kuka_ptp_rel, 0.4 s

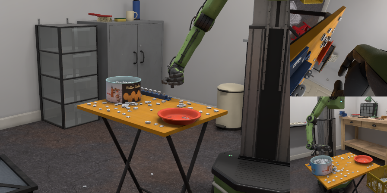R joints -26 33 44 73 -58, 263 -451 83, 92 -38 -7, 39 92 2, 3, tips 18 34 106, 19 60 107, 7 43 74, -10 40 66. Torso joints 705. Base. Camera 1894 100 444, -90 -36 -24, -37 93 1

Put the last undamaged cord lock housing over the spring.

PTP_REL {A1 0.11, A2 0.02, A3 0.08, A4 -0.24, A5 0.07}
GRIP(3.5)
SET_base({forward -26.2, left -1.8, turn_left 8.04})
